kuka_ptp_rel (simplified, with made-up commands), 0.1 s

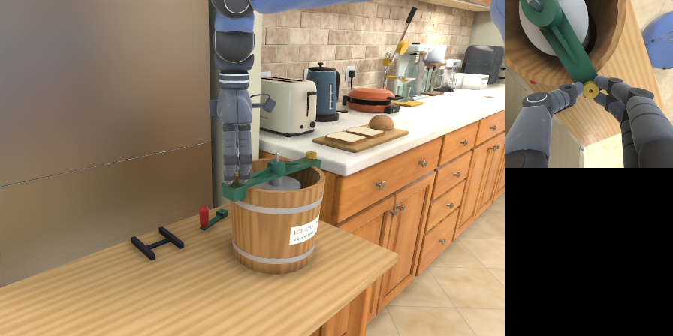R joints -11 123 11 108 -78 30 -3, 588 -624 243, -1 1 -100, -52 85 1, 15, tips 0 -19 177, 15 18 178, -15 19 178. Torso joints 492. Base. Camera 290 39 513, 34 -88 -34, -93 -37 2

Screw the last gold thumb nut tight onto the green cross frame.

PTP_REL {A1 -0.01, A2 -0.67, A3 0.68, A4 0.06, A5 -0.70, A6 -0.57, A7 10.34}
GRIP(0.5)
